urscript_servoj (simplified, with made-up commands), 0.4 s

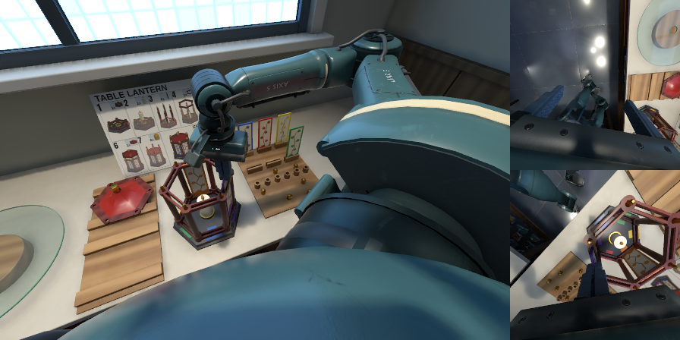R joints 92 68 -95 129 -92 87 -62, 350 -258 999, 1 -1 -100, 84 54 1, 3. L joints 145 77 -111 122 -61 112 -87, 299 332 1200, -1 0 -100, 70 -71 0, 110. Torso joints 446. Base. Head -49 48. Camera 81 -60 1372, 44 -51 -74, -76 -66 0
right: servoj([1.6092, 1.1850, -1.6655, 2.2533, -1.6128, 1.5175, -1.0777])
right: rq_move(249)
left: servoj([2.5389, 1.3472, -1.9316, 2.1341, -1.0594, 1.9503, -1.5153])
left: rq_move(0)
set_torso([0.446])
set_base([0.000, 0.000, 0.0000])
set_head([-0.8564, 0.8321])

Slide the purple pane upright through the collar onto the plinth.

right: servoj([1.5955, 1.1908, -1.6701, 2.2579, -1.6310, 1.4995, -1.0775])
right: rq_move(255)
set_base([0.000, 0.000, 0.0001])
set_head([-0.8549, 0.8317])
